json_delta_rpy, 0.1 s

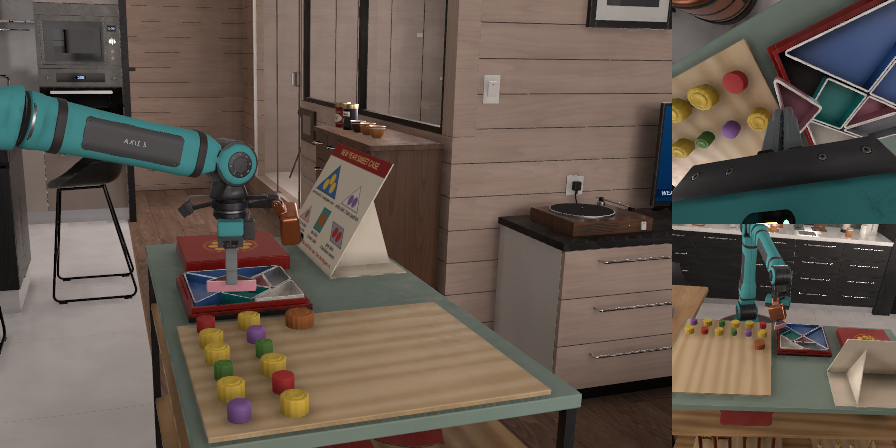R 612 302 90, 0 -1 -100, -2 100 -1, 3. Camera 666 -1063 512, 10 97 -23, 99 -10 1

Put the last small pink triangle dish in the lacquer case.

{"arm": {"position": {"x": -1.8, "y": 2.4, "z": -3.3}, "rotation": {"roll": 0.0, "pitch": 0.0, "yaw": 1.1}, "grip": 0.00}}
